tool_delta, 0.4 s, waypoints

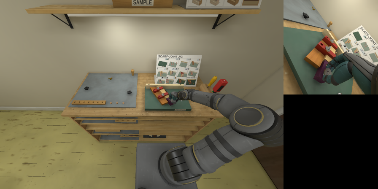R 244 602 469, 1 100 2, -25 -2 97, 19, tips 13 23 105, 20 53 105, 5 55 105. Base. Head 0 49. Camera 1544, 0 75 66, 100 0 0

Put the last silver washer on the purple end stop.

R500500508501501500486t501506498i500498499m500496499
